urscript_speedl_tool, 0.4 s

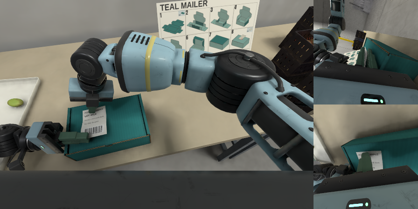R -215 424 255, -33 94 -7, 91 34 23, 0. L -211 418 154, 100 7 6, -6 99 -11, 9. Base. Camera 1299, 0 84 54, 100 0 0

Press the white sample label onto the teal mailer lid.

speedl(in_tool([-0.004, -0.003, -0.010, 0.00, 0.00, 0.00]), a=5) # right
rq_move(254) # right
speedl(in_tool([0.008, -0.002, -0.071, 0.00, 0.00, 0.00]), a=5) # left
rq_move(234) # left
set_base([0.000, 0.000, 0.000])
